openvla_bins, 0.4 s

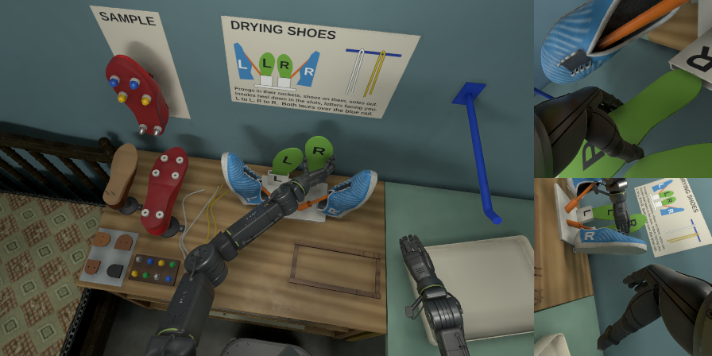R 422 226 1006, 32 -14 94, -49 -87 4, 81, tips 13 -11 103, 18 88 105, 4 90 105, -11 90 102, -24 88 86. L 165 -58 1137, 10 -82 56, -99 -10 2, 69, tips 13 -1 105, 17 -83 106, 4 -82 105, -10 -85 102, -23 -80 90. Base. Camera 1953, 1 -47 -88

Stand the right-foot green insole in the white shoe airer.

128 128 128 128 128 128 255 128 128 128 128 128 128 128 128 128 128 128 128 128 128 128 128 136 138 131 128 128 169 128 128 128 128 128 128 128 128 128 128 128 128 128 128 128 128 128 128
